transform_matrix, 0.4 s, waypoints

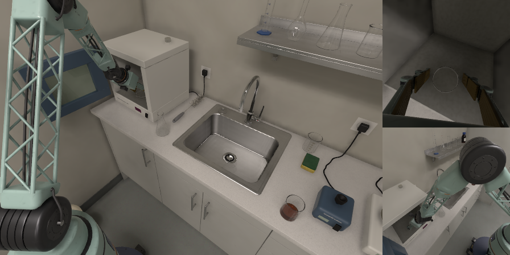R 834 477 123, 62 17 -77, 27 -96 0, 110. Camera 104 -490 856, 59 44 -67, 60 -80 1
matrix: 0.736 0.272 0.620 0.834 0.209 -0.962 0.174 0.477 0.644 0.001 -0.765 0.123; gripper: 0.110

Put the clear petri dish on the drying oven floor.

matrix: 0.737 0.271 0.619 0.704 0.209 -0.963 0.173 0.441 0.643 0.003 -0.766 0.184
